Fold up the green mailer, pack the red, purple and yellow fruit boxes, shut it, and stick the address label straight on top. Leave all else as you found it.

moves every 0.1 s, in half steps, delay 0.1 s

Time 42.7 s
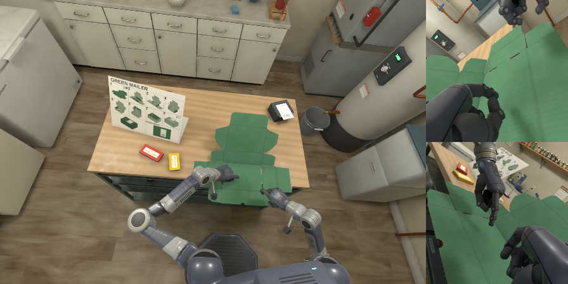C562 R589759304474593526436463567028t516517607i516577608m506543574r490540566l479539559e658772231 L542765332515598513405517474000t533422594i529390622m505460564r490463559l478462554e450725270

R422516465503512502500e436532481 L497502544505536503500
R452508478503508502500e462518489 L498510535504530501500
L499520526504522501500
L501534513502512501500
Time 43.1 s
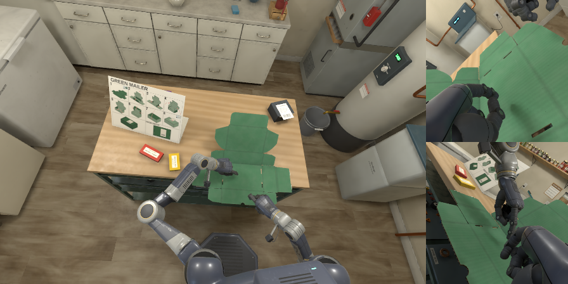C562 R576762298475592530442461571028t516517607i516577608m506543574r490540566l479539559e646779227 L542767341517598512401517498000t533422594i529390622m505460564r490463559l478462554e458728279

L502540504
L501536498502500501500
L499526497e501508498
L499524497
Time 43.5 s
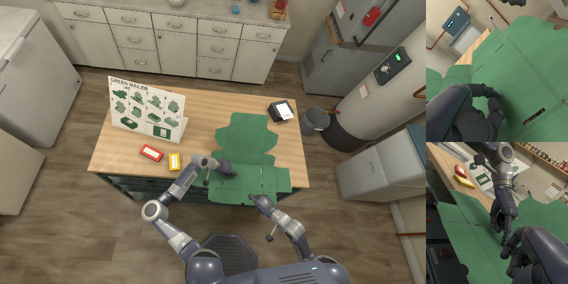C562 R576762298475592530441461571028t516517607i516577608m506543574r490540566l479539559e646779227 L542774342517598512401517502000t533422594i529389621m505460564r490463559l478462554e460732280

L501528498
L504526498
Li501506502
R503500499
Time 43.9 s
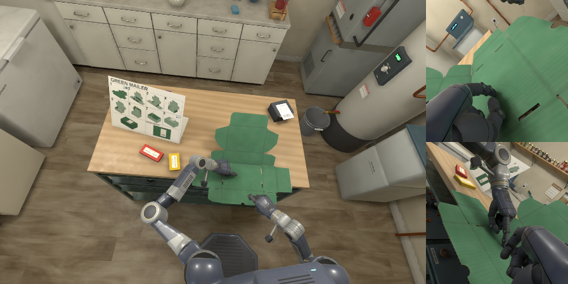C562 R576762298475592530441461571028t516517607i516577608m506543574r490540566l479539559e645779227 L541775342521597512402520502000t533422594i528384619m505460564r490463559l478462554e460734279

Li502508503
R503504499 Li501511505
R506530499e552474480 Li501512505
R508558498e584456465 Li501513505
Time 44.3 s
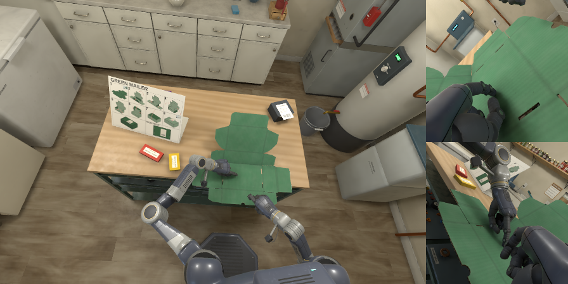C562 R575763298475592530441461571028t516517607i516577608m506543574r490540566l479539559e646779227 L542775342521597512402521502000t533422594i528384618m505460564r490463559l478462554e460735278

R509566501e571456466 Li501513505
R506558506e555464486 Li501514505
R502534523e527482513 Li502511504
R502508540e493504532 Li502512505
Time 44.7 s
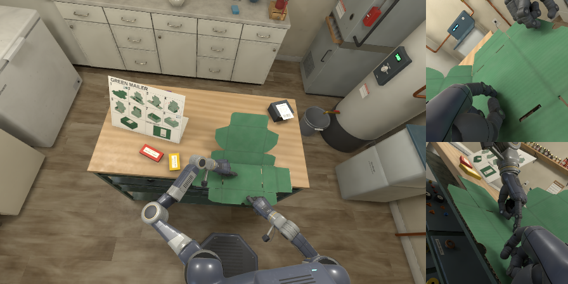C562 R577776299476592530441461571028t516517607i516577608m506543574r490540566l479539559e661770221 L542775342521597512402521502000t533422594i528386619m505460564r490463559l478462554e460735278

R503478538498502499500
R504458527495504497500 L502522497i501513505
R503446521493506496500 Li501515505
R505440525494510494500 Li501516505
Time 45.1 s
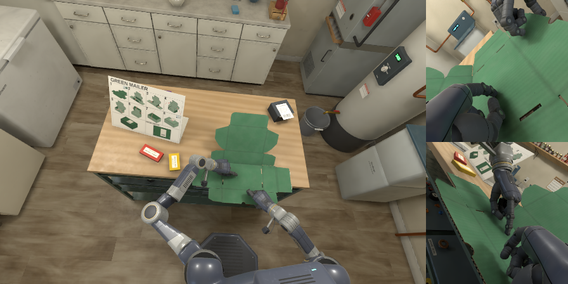C562 R577771307478593528442464573030t517516607i516577608m506543574r490540566l479539559e657773230 L542775342522597512402522501000t533422594i529386620m505460564r490463559l478462554e460735278

R505444535494510494500t499502499 Li501517506
R505450549495510497500 Li501518506
R506458559497510498500t498503498
R507470565498508499500e512458573
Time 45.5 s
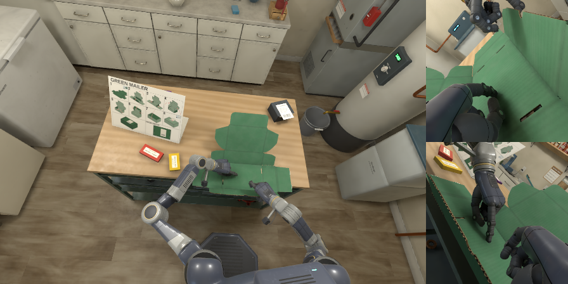C562 R578759317483595525447469579030t517516607i516577608m506543574r490540566l479539559e654768255 L542775342522597512402522501000t533422594i529387620m505460564r490463559l478462554e460735278

R505490568e510470546 Li501518505
R503506567502498501500t498503498e505480528
R504516555503496499500 Li501519505
R504522541503496499500t498502499 Li500520506
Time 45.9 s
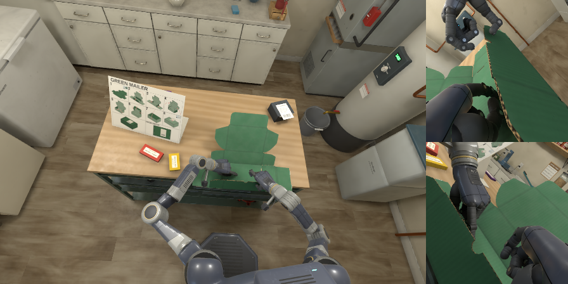C562 R578759329483595525447469579028t517517606i516577608m506543574r490540566l479539559e655764262 L542775342522597512402522501000t533422594i529387620m505460564r490463559l478462554e460735278

R503520528500496500500 Li500521506
R502516518500496500500t498500499
R503510509 Li500522506
R502506504t498500500
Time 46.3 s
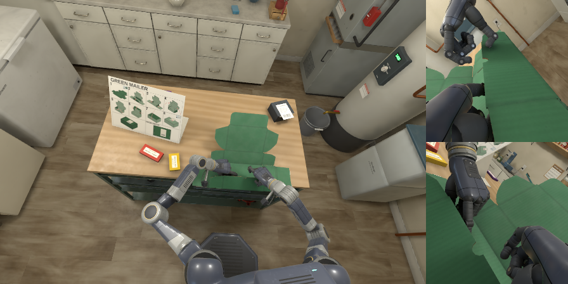C562 R578762334482595525445469577027t516518606i516577608m506543574r490540566l479539559e655763262 L543775342522597512402522501000t533422594i528388621m505460564r490463559l478462554e460735278

R503496492500502500500 Li501522505
R503484478500506500500t498499500
R502480461500508500500 Li501523505
R501480445500508500500
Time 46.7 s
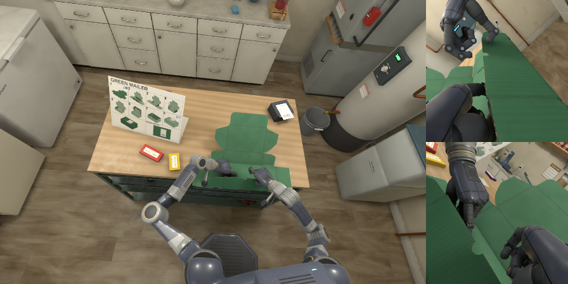C562 R579759330483595526447469579027t515518606i516577608m506543574r490540566l479539559e655764262 L543775342522597512402522501000t533422594i529388620m505460564r490463559l478462554e460735279

R498492438500502500500t499499500 Li500523506
R498504438500496500500t500499500e503516466 Li500523506
R501510441500494500500t500499500 Li500524506
R511508445498494499500t501499500
